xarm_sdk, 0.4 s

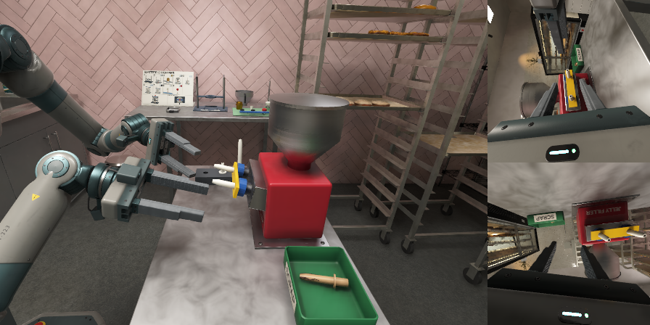R 613 -81 152, 97 -1 -24, 7 96 26, 62. L 576 103 156, 74 -65 -18, -24 0 -97, 56. Base. Camera 662 -536 440, 7 91 -40, 100 -6 4
right.set_servo_cartesian([612.7, -81.0, 151.6, 132.4, 69.2, 130.1])
right.set_gripper_position(414)
left.set_servo_cartesian([575.9, 102.8, 156.2, -100.8, -9.0, -129.4])
left.set_gripper_position(369)
base.move(0.0, 0.0, 0.0)

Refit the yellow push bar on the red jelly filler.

finish()
